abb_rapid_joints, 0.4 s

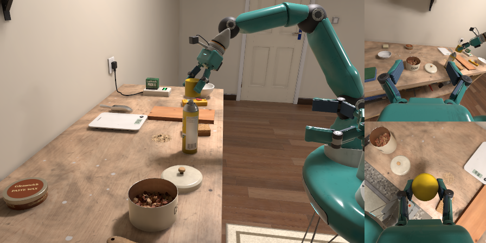R joints -10 25 83 2 44 143, 616 -110 1117, 46 41 -79, 66 -76 0, 53. L joints 58 -25 144 87 72 54, 362 316 1187, 94 -34 -7, -32 -93 18, 96. Torso joints 528. Camera 528 835 1377, 12 -92 -38, -99 -13 2
T_ROB_R: MoveAbsJ [-9.9,24.5,83.1,2.5,43.9,142.6], vmax, fine, tool0;
T_ROB_R: g_MoveTo 52.7;
T_ROB_L: MoveAbsJ [58.1,-25.1,144.0,87.5,72.5,54.3], vmax, fine, tool0;
T_ROB_L: g_MoveTo 96.0;
Set_torso [527.5];

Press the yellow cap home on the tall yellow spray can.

T_ROB_R: MoveAbsJ [-11.1,26.8,87.6,1.9,36.8,143.7], vmax, fine, tool0;
T_ROB_R: g_MoveTo 42.8;
T_ROB_L: MoveAbsJ [58.3,-25.0,143.9,87.4,72.6,54.2], vmax, fine, tool0;
